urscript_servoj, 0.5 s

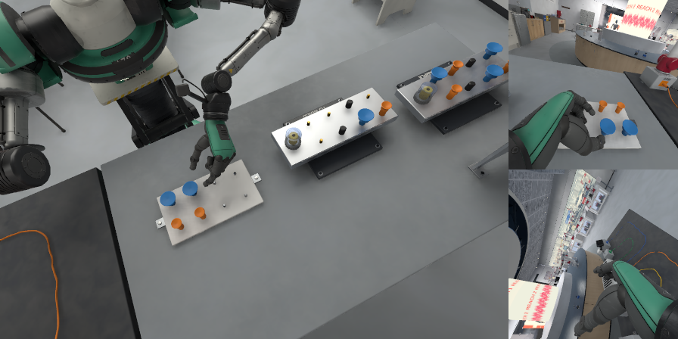R joints 79 18 13 126 -33 -107 96, 424 -485 493, 95 -30 10, -26 -91 -32, 96, tips 15 -12 123, 21 106 124, 4 106 125, -13 107 122, -28 104 102. L joints 80 58 -79 127 38 -44 109, 514 20 69, 11 -74 -67, -99 -14 -1, 27, tips 15 -17 124, 15 -76 126, 6 -43 74, -10 -40 66, -22 -39 59. Torso joints 185. Base. Camera 850 22 665, -41 17 -90, 53 85 -8
servoj([1.3868, 0.3220, 0.2267, 2.1992, -0.5709, -1.8605, 1.6685]) # right
rq_move(0) # right
set_thumb([0.015, -0.012, 0.123]) # right
set_index([0.021, 0.106, 0.124]) # right
set_middle([0.004, 0.106, 0.125]) # right
set_ring([-0.013, 0.107, 0.122]) # right
set_little([-0.028, 0.104, 0.102]) # right
servoj([1.4027, 1.0050, -1.3762, 2.2101, 0.6632, -0.7732, 1.9052]) # left
rq_move(183) # left
set_thumb([0.015, -0.017, 0.124]) # left
set_index([0.015, -0.076, 0.126]) # left
set_middle([0.006, -0.043, 0.074]) # left
set_ring([-0.010, -0.040, 0.066]) # left
set_little([-0.022, -0.039, 0.059]) # left
set_torso([0.185])
set_base([0.000, 0.000, 0.0000])

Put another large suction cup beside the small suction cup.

servoj([1.3850, 0.3217, 0.2276, 2.1993, -0.5705, -1.8591, 1.6690]) # right
servoj([1.3797, 0.9782, -1.3796, 2.1963, 0.6212, -0.7783, 1.9263]) # left
rq_move(184) # left
set_thumb([0.015, -0.018, 0.124]) # left
set_index([0.015, -0.075, 0.126]) # left
set_middle([0.006, -0.044, 0.074]) # left
set_ring([-0.010, -0.041, 0.065]) # left
set_little([-0.021, -0.039, 0.059]) # left
